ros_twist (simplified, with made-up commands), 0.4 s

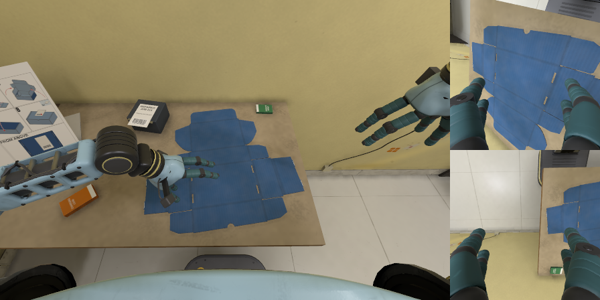R 377 -369 286, 0 0 -100, 0 100 0, 112, tips 19 -66 131, 19 66 131, -19 66 131, -19 -66 131. L 336 86 131, 12 -47 -87, -31 82 -49, 112, tips 19 66 131, 19 -66 131, -19 -66 131, -19 66 131. Base. Head 0 56. Camera 124 -1 600, 56 0 -83, 0 -100 0

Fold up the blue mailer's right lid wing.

right_twist: {linear: {x: 0.000, y: -0.001, z: 0.000}, angular: {x: 0.00, y: 0.00, z: 0.00}}
right_gripper: {position: 0.112}
right_thumb: {thumb_x: 0.000, thumb_y: 0.000, thumb_z: 0.000}
right_index: {index_x: 0.000, index_y: 0.000, index_z: 0.000}
right_middle: {middle_x: 0.000, middle_y: 0.000, middle_z: 0.000}
right_ring: {ring_x: 0.000, ring_y: 0.000, ring_z: 0.000}
left_twist: {linear: {x: -0.108, y: 0.077, z: 0.026}, angular: {x: 0.38, y: 0.29, z: -0.35}}
left_gripper: {position: 0.112}
left_thumb: {thumb_x: 0.000, thumb_y: 0.000, thumb_z: 0.000}
left_index: {index_x: 0.000, index_y: 0.000, index_z: 0.000}
left_middle: {middle_x: 0.000, middle_y: 0.000, middle_z: 0.000}
left_ring: {ring_x: 0.000, ring_y: 0.000, ring_z: 0.000}
cmd_vel: {linear: {x: 0.000, y: 0.000}, angular: {z: 0.000}}
head: {pan: 0.00, tilt: 0.00}
